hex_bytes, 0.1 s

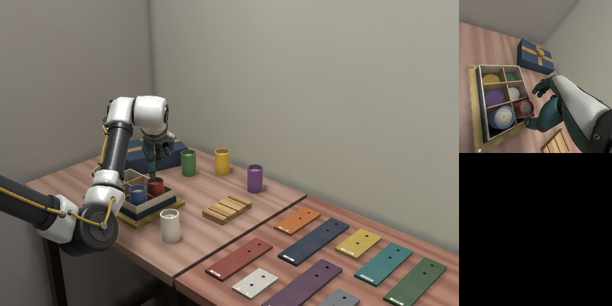R -198 646 1303, 0 100 0, -4 0 100, 55, tips 15 12 124, 24 82 126, 6 82 125, -10 41 64, -22 39 59. Base. Camera 758, 0 42 91, 100 0 0

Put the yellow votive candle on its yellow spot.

8008008008008008006BE800800800800800800800800800800800800800800800800800800
